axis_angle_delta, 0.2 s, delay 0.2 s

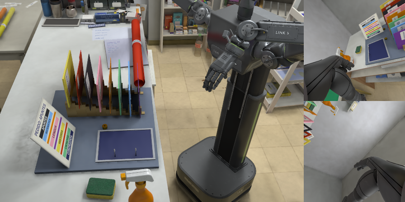R 534 -391 439, 97 -25 6, 21 92 34, 81, tips 13 -11 103, 20 89 104, 5 90 105, -9 34 56, -18 33 50. L 443 221 306, 0 0 -100, -100 0 0, 81, tips 13 10 103, 18 -89 104, 3 -90 105, -11 -90 102, -24 -88 86. Base. Camera 1166 801 990, -45 -60 -66, -80 59 1

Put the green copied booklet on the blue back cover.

right position: -1.8 8.5 -1.9; rotation: -0.88 -0.47 0.09 70.7; thumb: 0.0 0.0 0.0; index: 0.0 0.0 0.0; middle: 0.0 0.0 0.0; ring: 0.0 0.0 0.0; little: 0.1 0.0 0.0
left position: 0.0 0.0 0.0
base: 0.0 0.0 0.0
